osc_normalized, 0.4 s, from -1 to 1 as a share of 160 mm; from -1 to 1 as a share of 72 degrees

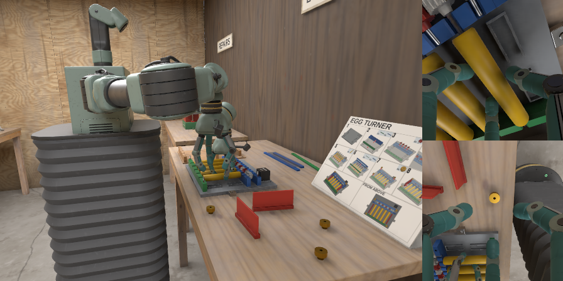R 338 -299 162, 0 0 -100, -85 53 0, 55, tips 0 -36 147, 31 18 147, -31 18 146. L 437 -66 41, -1 0 -100, 1 -100 -1, 46, tips 0 26 147, 28 -18 147, -28 -18 147. Base. Camera 171 -1009 387, 22 95 -21, 97 -23 -2

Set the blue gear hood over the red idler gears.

[0.000, 0.000, 0.000, 0.000, 0.000, 0.000, 0.22, 0.000, 0.000, 0.000, 0.000, 0.000, 0.000, 0.000, 0.000, 0.000, 0.000, 0.000, 0.000, 0.000, 0.000, 0.000, 0.22, 0.000, 0.025, -0.002, -0.012, 0.012, -0.006, 0.007, 0.007, -0.006, 0.000, 0.000, 0.000]
